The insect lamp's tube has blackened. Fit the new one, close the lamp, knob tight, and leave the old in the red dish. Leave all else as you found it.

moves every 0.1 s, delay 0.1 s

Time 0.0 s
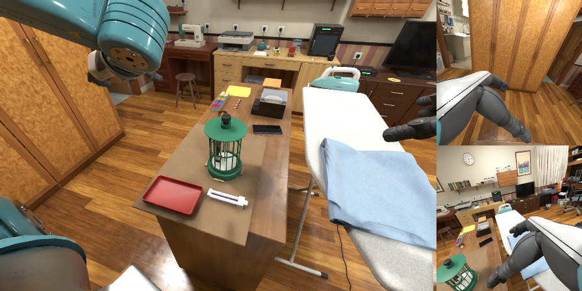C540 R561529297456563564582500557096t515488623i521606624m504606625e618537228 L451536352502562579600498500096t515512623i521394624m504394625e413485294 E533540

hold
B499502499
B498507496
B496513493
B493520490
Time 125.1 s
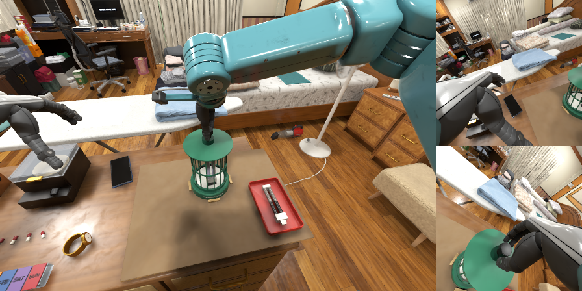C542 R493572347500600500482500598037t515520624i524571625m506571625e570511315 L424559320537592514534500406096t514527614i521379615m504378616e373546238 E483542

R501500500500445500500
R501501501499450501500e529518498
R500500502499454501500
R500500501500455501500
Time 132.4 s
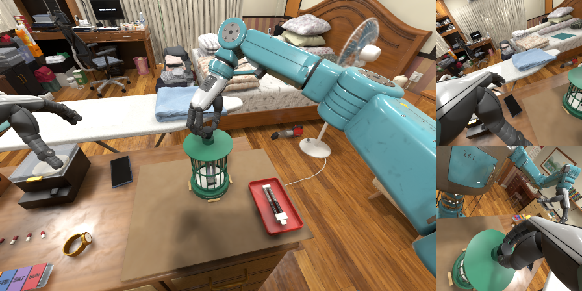C542 R493571347500600500425500434027t515525625i524567626m506567625e561538322 L424559320537592514534500406096t514527614i521379615m504378616e373546238 E483542

R500501500500510500500t500505499i500497499m500499499
R501501500500518500500t501512497i499494498m500497498e521498498
R501500501500530500500t502518495i499491497m499495497
R501500501501544499500t502515496i499493498
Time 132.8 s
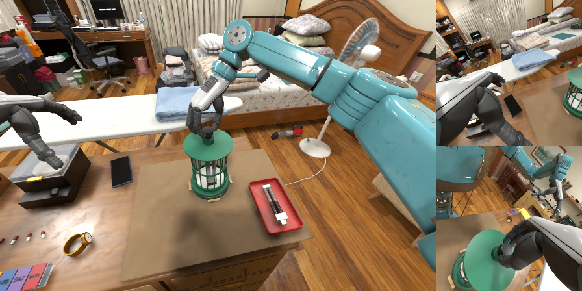C542 R493572347500600500410500456025t514527624i524566625m506567625e570538321 L424559320537592514534500406096t514527614i521379615m504378616e373546238 E483542

R500500500501553500500t503515496i499492498m500493498
R500500500500554501500i499491498e535485489
R500500501500551501500
R500500500500549500500
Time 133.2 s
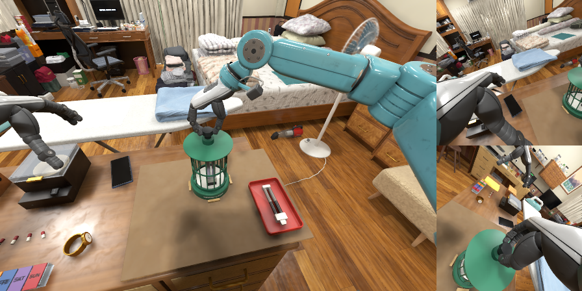C542 R493572347501600500404501528024t515527624i525566625m507566625e583532317 L424559320537592514534500406096t514527614i521379615m504378616e373546238 E483542

R500500500500549500500
R500500500500551501500
R500500500500554501500
R500500500500558500500
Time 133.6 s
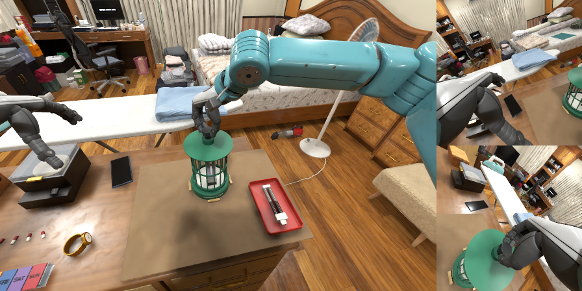C542 R493572347500600500448500585024t515527624i525566625m507566625e579526317 L424559320537592514534500406096t514527614i521379615m504378616e373546238 E483542

R500500501500560500500
R500500501500562500500
R500500500500562500500e443482499 Le500499500
R500501500500562499500e441468489
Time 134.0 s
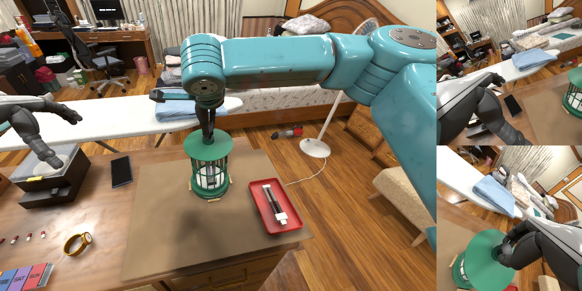C542 R493572347500600499532501595024t515527624i525565625m507566625e558521319 L424559320537592514534500406096t514527614i521379615m504378616e373546238 E483542

R500500500500562499500e442470484
R500500501501556500500e449483485
R500500501501534500500
hold
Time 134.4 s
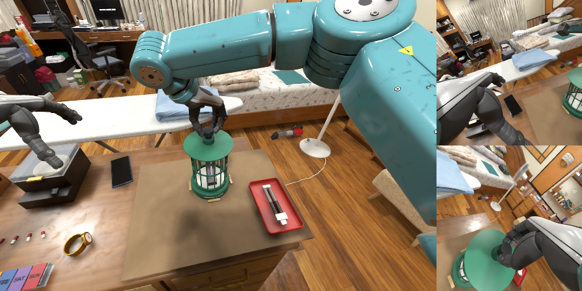C542 R493572347500600500588500548024t515527624i525565625m507566625e539513314 L424559320537592514534500406096t514527614i521379615m504378616e373546238 E483542

R501500500
R501500500500500500500
hold
hold
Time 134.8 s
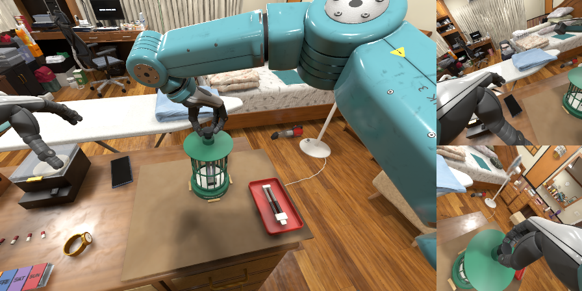C542 R493572347500600500588500547024t515527624i525565625m507566625e539513314 L424559320537592514534500406096t514527614i521379615m504378616e373546238 E483542

R500500501500498500500t503511497i498495498m499496498
R500500501500494500500t501503500i500498500m500499500
R500500500500483500500t500499500i500501500m500501500
R501500500500470500500t500499500i501501500m501502500
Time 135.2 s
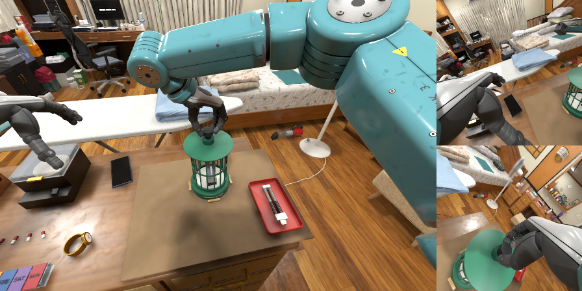C542 R493572347501600500583500556026t516525624i525566625m507566625e541512314 L424559320537592514534500406096t514527614i521379615m504378616e373546238 E483542

R500500501500455501500t499499500i500502500m500502500e537490502
R500500501500445501500t499498500i500503500m500503500
R501500500500441500500t499496500i500506500m500505500
R501500499500440500500t499496500e556504500
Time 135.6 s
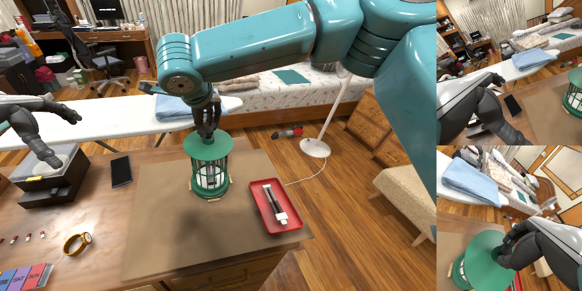C542 R493571347500600500523500597032t515522625i525569625m507570625e559509315 L424558320537592514534500406096t514527614i521379615m504378616e373546238 E483542

R500500499499440500500t500497500i499503500m500503500
R500500499499441500500t500499500i499501500
R500500500500445501500t500501500e542519497
R500500501500449501500
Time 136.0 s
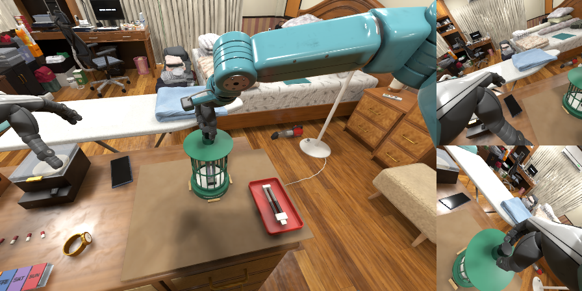C542 R493572346501600500443500582038t515520624i524572625m507573625e579515314 L424559320537592514534500406096t514527614i521379615m504378616e373546238 E483542

R500500501499453501500
R500500501499455501500
R499500501500455500500e500532508
R499500501501452500500e488545513
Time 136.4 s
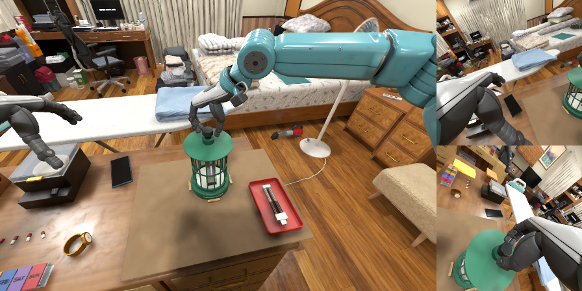C542 R493571347500600500404500530037t515521625i524572625m507573625e583525316 L424559320537592514534500406096t514527614i521379615m504378616e373546238 E483542

R500501501500448500500
R501501501500444500500
R500500500500441500500
R499500499500455500500
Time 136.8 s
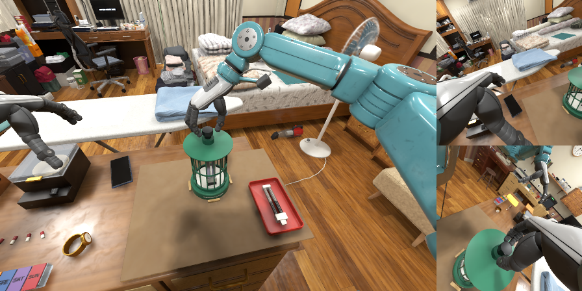C542 R493572347500600500412500453037t515521625i524572625m507573625e569537321 L424558320537592514534500406096t514527614i521379615m504378616e373546238 E483542

R499500499500478500500
hold
hold
Rt500501500
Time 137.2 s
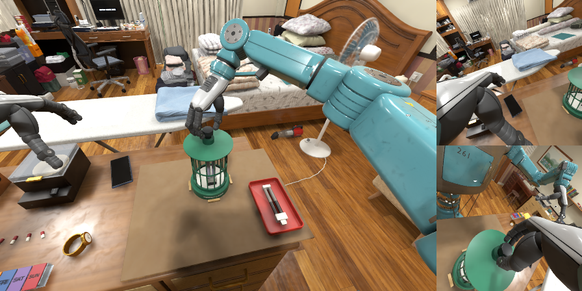C542 R493572347500600499423499437037t515521625i524572625m507573625e563537322 L424558320537592514534500406096t514527614i521379615m504378616e373546238 E483542

R499500500501501500500t500506500i500495500m500495500
R500500500501502500500
R501500500500503500500t500505500i500495500m500495500
R500500500500503500500t500500499i500495500m500495500
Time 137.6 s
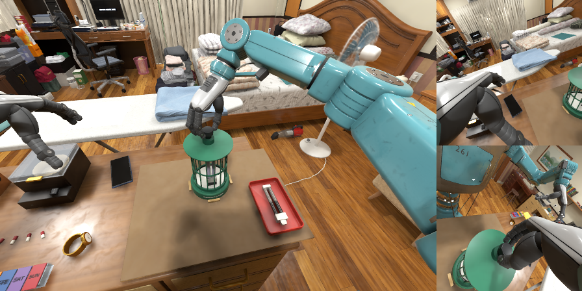C542 R493572347500600500421500439028t515525625i524568625m507568625e564537322 L424558320537592514534500406096t514527614i521379615m504378616e373546238 E483542

R500500500500504500500t500499500i500495500m499500500
R500500501500507500500t501503500i500499500m500499500
R501500501500516500500t501511498i499498499m500497499
R501501501500526500500t501513497i499496498m500495498e526497496
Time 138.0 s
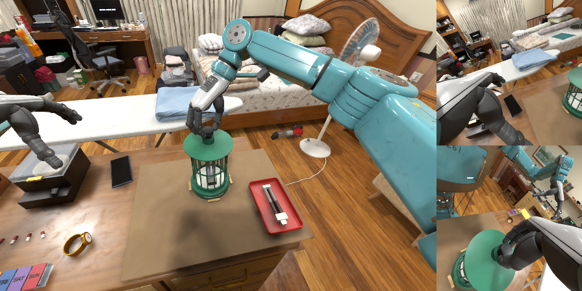C542 R493571347500600500414500449026t515526625i524567626m507567625e568537321 L424558320537592514534500406096t514527614i521379615m504378616e373546238 E483542

R501501500500540500500i499494498
R500500500500550500500t501512497i499492498m499493498
R500500500500552500500t501513497i499491498m499492498
R500500501500550500500t502515496i498491498m500491497e520479491
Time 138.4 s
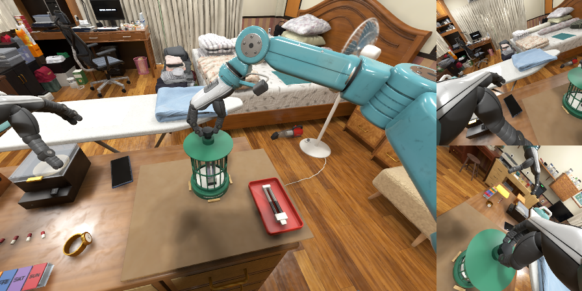C542 R493572347501600500401501511024t515528624i524566625m506567625e581534318 L424559320537592514534500406096t514527614i521379615m504378616e373546238 E483542

R500500501500549501500m500492497
R500500500500548501500
R500501500500549500500e488494503
R500501501500553500500
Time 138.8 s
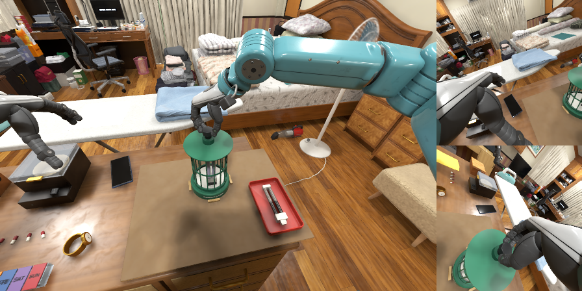C542 R493572346501600500431500573024t515527624i524566625m506566625e582527317 L424559320537592514534500406096t514527614i521379615m504378616e373546238 E483542

R500501501500558500500
R500500501500560500500e454483506 Le500501500
R500500501500560500500e448483504
R500501501500560500500e445480498
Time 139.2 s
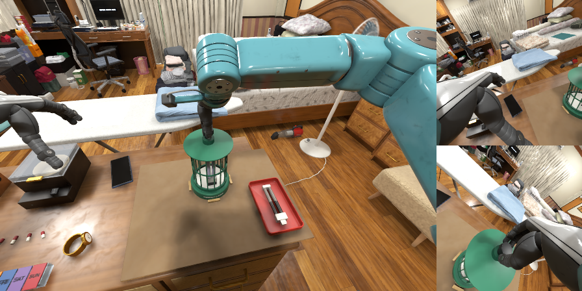C542 R493572347500600499508501600024t515527624i524566625m506566625e565522319 L424559320537592514534500406096t514527614i521379615m504378616e373546238 E483542

R500501500500560499500e443471490
R501500500501561499500e443472485
R501500500501558499500e449484485
R501500500501538500500e467493490
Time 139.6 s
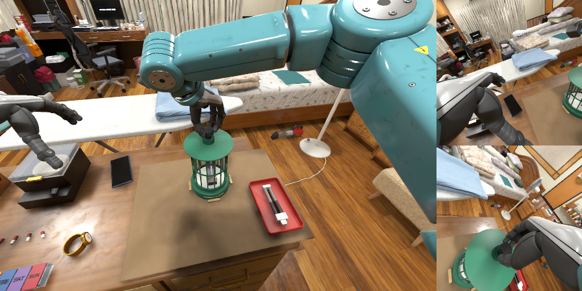C542 R493572347500600500581500558024t515527624i524566625m506566625e542512314 L424559320537592514534500406096t514527614i521379615m504378616e373546238 E483542

R501500500501515500500
hold
R500500500500500500500
R500500500
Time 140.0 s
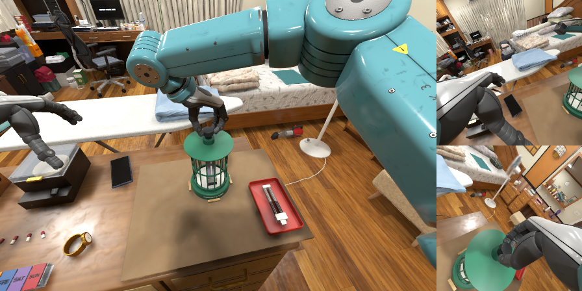C542 R493572347500600500589500547024t515527624i524566625m506566625e538512313 L424559320537592514534500406096t514527614i521379615m504378616e373546238 E483542

Rt501513497i499494498m500495498
R500500500500498500500t500505499i500498499m500498499
R500500500500495500500t500499500i500501500m500501500
R500500500500484500500i500501500m500501500
R500500501500471500500t500498500i500501500m500502500
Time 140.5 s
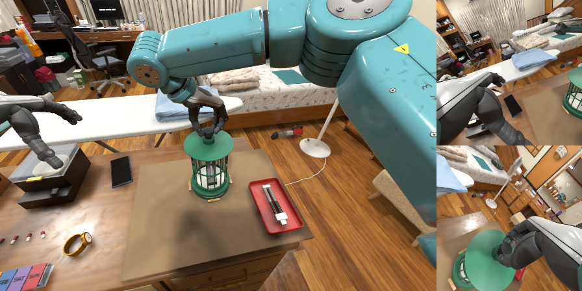C542 R493572347500600500586500552027t515526624i524567625m506567625e540511313 L424559320537592514534500406096t514527614i521379615m504378616e373546238 E483542

R500500500500456500500t500498500i500502500m500502500e535488501
R500500500500446501500t500495500i500505500m500505500
R501500500500441500500m500504500
R501500500499440500500t500497500e556505501
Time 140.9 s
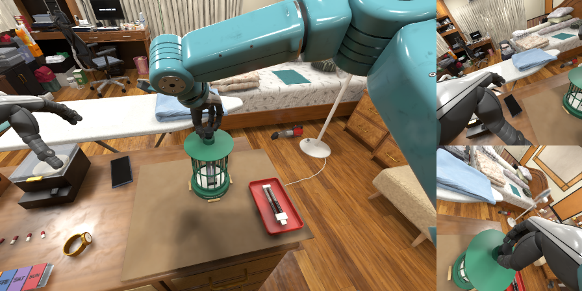C542 R493572347500600500536500593034t515522624i524571625m506571625e558508315 L424559320537592514534500406096t514527614i521379615m504378616e373546238 E483542

R500500500499440500500
R500500500500441501500e551516498
R500500500500445501500
R500500500500450501500
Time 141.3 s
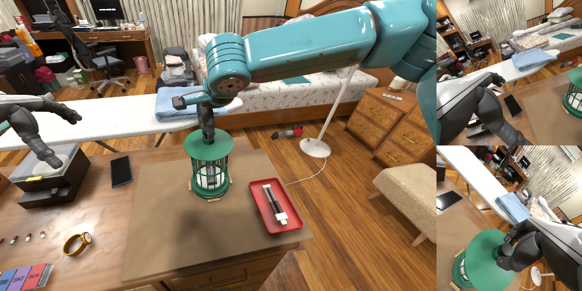C542 R493572346500600500452500588037t515521624i524573625m506573625e579514314 L424559320537592514534500406096t514527614i521379615m504378616e373546238 E483542

R500500501499454500500
R500500502500455500500
R500500501500455500500e501532508
R500500501500453500500e490544513
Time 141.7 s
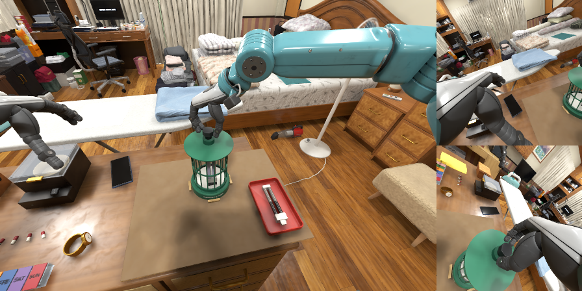C542 R493572347500600500408500539037t515521624i524573625m506573625e583524316 L424559320537592514534500406096t514527614i521379615m504378616e373546238 E483542

R501501501500449500500
R501502500500445500500
R499500500500441500500
R499500499500450500500
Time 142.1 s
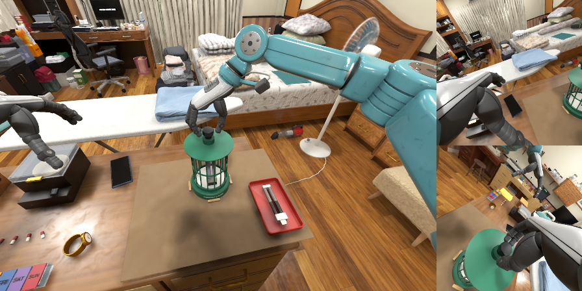C542 R493572347500600500406500466037t515521624i524573625m506573625e570536321 L424559320537592514534500406096t514527614i521379615m504378616e373546238 E483542

R499500499500473500500
hold
R501499500501499500500
hold
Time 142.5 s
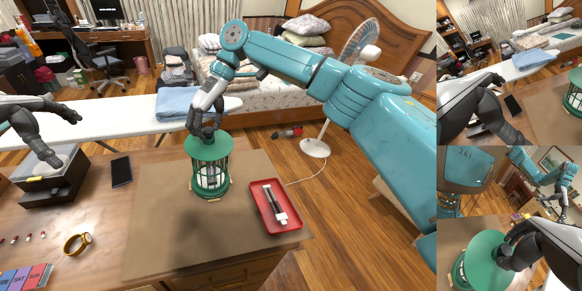C542 R493572347500600499424499436037t515521624i524573625m506573625e563537322 L424559320537592514534500406096t514527614i521379615m504378616e373546238 E483542

hold
R500501500500501499500t500506500i500495500m500495500
R500501500500502499500
R500500501500503500500t500506500i500495500
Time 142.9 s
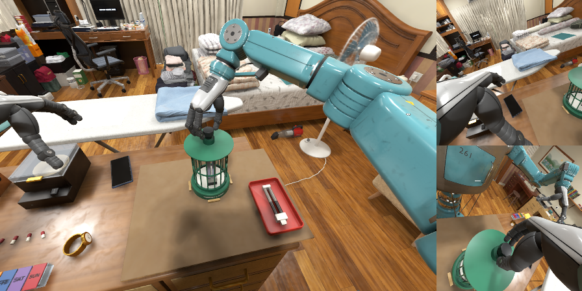C542 R493572347500600500423500436033t515523624i524570625m506570625e563537322 L424559320537592514534500406096t514527614i521379615m504378616e373546238 E483542

R500500501500503500500t500502500i500495500m500495500
R499500500500504500500t500499500i500495500m500495500
R499500500500508500500i499500500m500498500
R500500500500516500500t500508498i499498499
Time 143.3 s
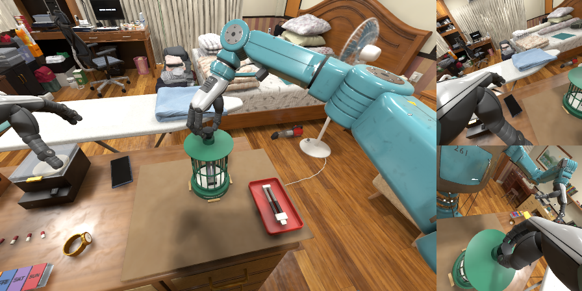C542 R493572347500600500420500441027t515524625i524566626m506565625e565537322 L424559320537592514534500406096t514527614i521379615m504378616e373546238 E483542

R501500500500526500500t501515497i499496499m500498499
R501500500500539500500t502519495i499493498m500495497e536494493
R500500500501550500500t503517496m500494497
R500500500500553501500i499491498m500493498
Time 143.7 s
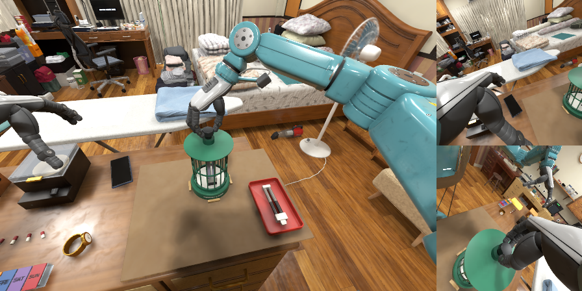C542 R493572347501600500402501481025t514527624i524567625m506566625e578534319 L424559320537592514534500406096t514527614i521379615m504378616e373546238 E483542

R499500500500551501500
R499500499499549501500e510477493
R499500499500548501500
R499500500500549500500e489492502
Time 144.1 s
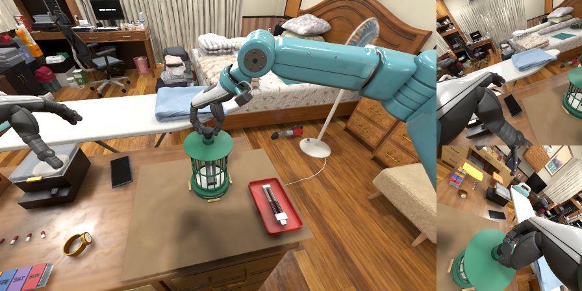C542 R493572347500600500414500552024t514527624i524566626m507566625e584526316 L424558320537592514534500406096t514527614i521379615m504378616e373546238 E483542

R499500500499553500500t504517495m499493497
R499501500499558500500
R499500500500561500500e452485507
R499500501501561499500e445483504 Le500500499
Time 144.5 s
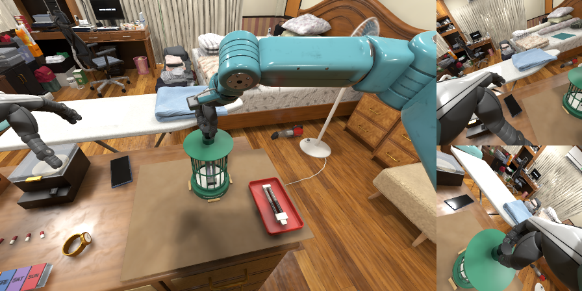C542 R493572346499600499475501597024t514527624i524566626m506565625e571522318 L424558320537592514534500406096t514527614i521379615m504378616e373546238 E483542

R499500501500561499500t505517496m500494498e441484500
R500501500499561499500e440476492
R500501500500562499500e442477487
R500500501500559498500e447489487
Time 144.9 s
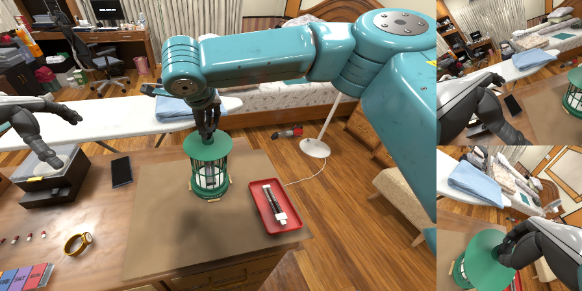C542 R493572347499600500558501582024t514526624i524566626m506565625e547514316 L424559320537592514534500406096t514527614i521379615m504378616e373547238 E483542

R500500501500539499500e466496491
R500501500500517499500
hold
hold
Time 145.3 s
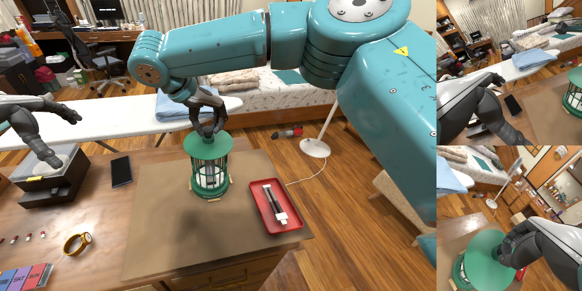C542 R493572347500600501588500547024t514527624i524566626m506565625e539513314 L424558320537592514534500406096t514527614i521379615m504378616e373546238 E483542

R500501500499500500500
hold
hold
R500501500499498500500t505514496i499493498m500495498
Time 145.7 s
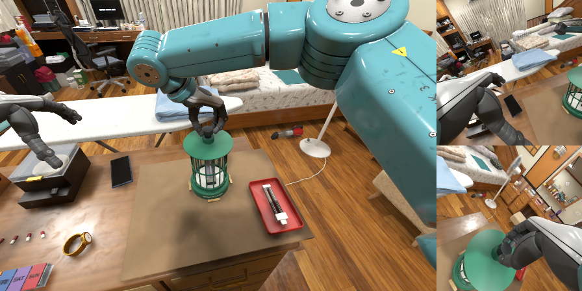C542 R493572347500600501588500547024t514527624i524566626m506565625e539513314 L424558320537592514534500406096t514527614i521379615m504378616e373546238 E483542

R500501500499494500500t502506499i499497499m500498499
R500501500499483499500t500499500i500501500m500501500
R500501500499470499500i500501500
R500501500499457500500t499499500i500502500m500502500
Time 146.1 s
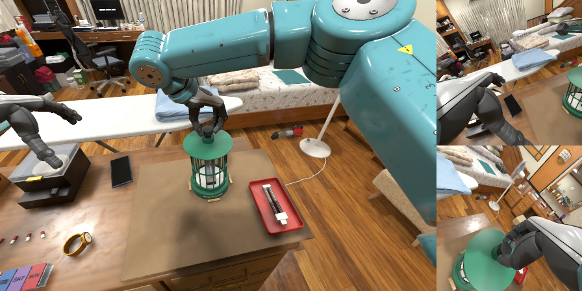C542 R493572347500600501579499561027t515525625i524567626m506566625e544511314 L424558320537592514534500406096t514527614i521379615m504378616e373546238 E483542

R501500500499447500500t500499500i500503500m500502500e545492502
R501500499499442500500t499496500i500505500m500505500
R501500499499441499500t500496499i500505500m500506500
R500500500499441500500e554511499
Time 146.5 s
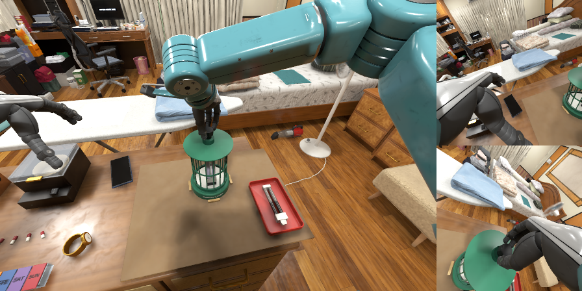C542 R493572347500600500515500599034t514522625i524571626m506570625e564511315 L424558320537592514534500406096t514527614i521379615m504378616e373547238 E483542

R500500500499442500500t501499500
R500500500500445500500t501501500
R500500500500449500500e531519498
R501500501500452501500t500501500
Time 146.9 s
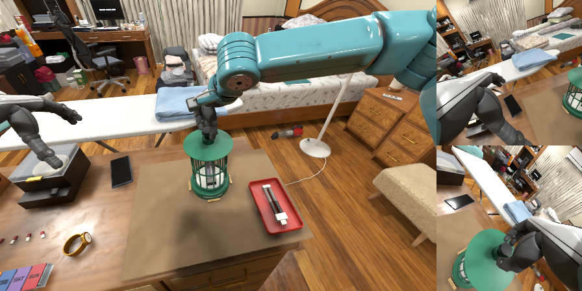C542 R493572346501600500438500579038t515520624i524573626m506573625e581517314 L424558320537592514534500406096t514527614i521379615m504378616e373546238 E483542

R500500501499454501500
R500500501500454500500e500531508
R499500501500451500500e490544512
R500501501500448500500
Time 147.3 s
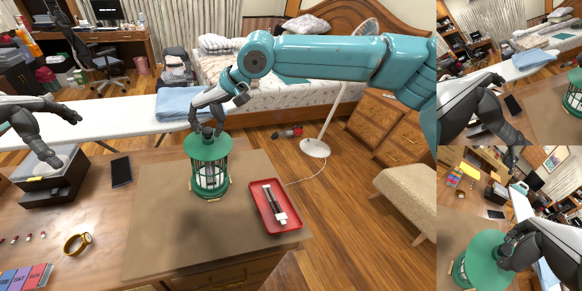C542 R493572347500600500403500523038t515521624i524573626m506573625e582530317 L424558320537592514534500406096t514527614i521379615m504378616e373547238 E483542

R501501500500445500500
R500500499500444500500
R499500499500460500500
R499500500500483500500
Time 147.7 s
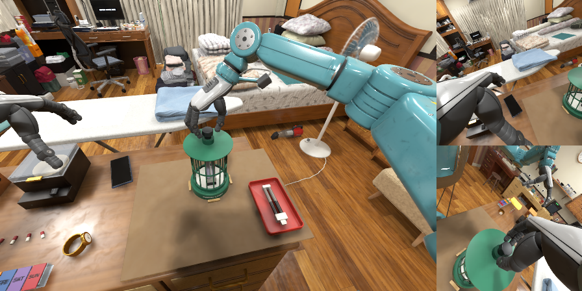C542 R493572347500600499414499449038t515521624i524573626m506573625e567537321 L424558320537592514534500406096t514527614i521379615m504378616e373546238 E483542

hold
R501500500501500500500
hold
Rt500501500i500497500m501499500
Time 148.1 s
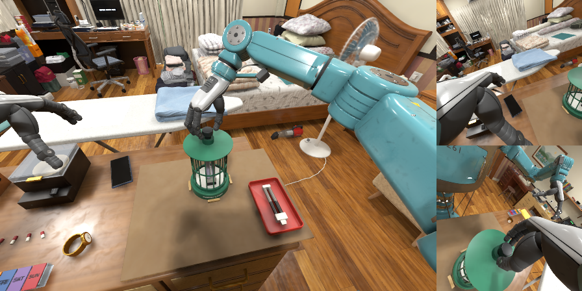C542 R493572347499600500418499443038t515521624i524573626m506573625e566537322 L424558320537592514534500406096t514527614i521379615m504378616e373546238 E483542

R500500500500501499500t500505500i500494500m501495500
R500500500500502499500i500494500
R499500500500502500500t500504500i500494500m500495500
R499500500500502500500t500504500i500494500m500495500
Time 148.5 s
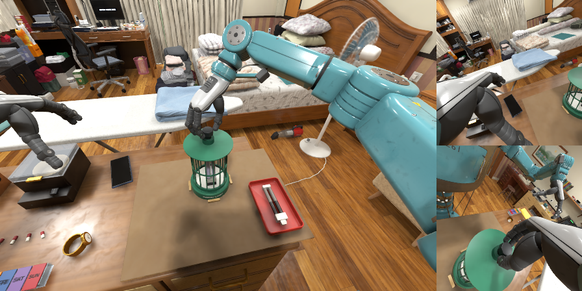C542 R493572347500600500417500444029t515525624i524568626m507569625e566537321 L424558320537592514534500406096t514527614i521379615m504378616e373547238 E483542

R499500500500504500500t500499500i500499499m500495500
R500500500500507500500m500495500
R500501500500514500500t500505499i499496499m500499499
R501501500500523500500t501512497i499492499m499497498
